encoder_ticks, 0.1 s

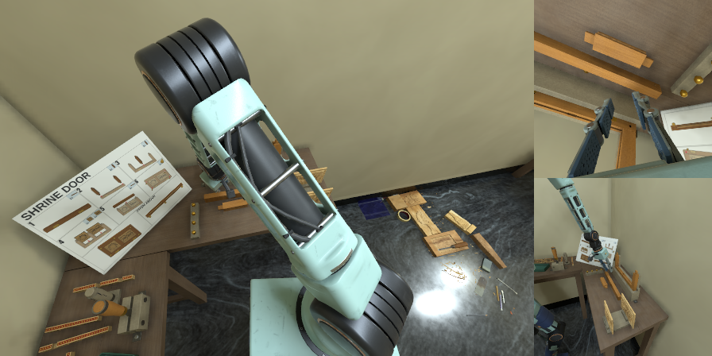R joints -48 46 -13 113 -2 0 -6, 488 295 102, 38 11 -92, -71 68 -21, 38. Torso joints 425. Base. Camera -6 132 793, 60 -2 -80, -3 -100 0
1506,2567,1902,3339,2022,2048,1984,38,425,0,0,2048

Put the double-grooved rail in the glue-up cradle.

1515,2575,1911,3316,1978,2129,1939,38,425,0,0,2048
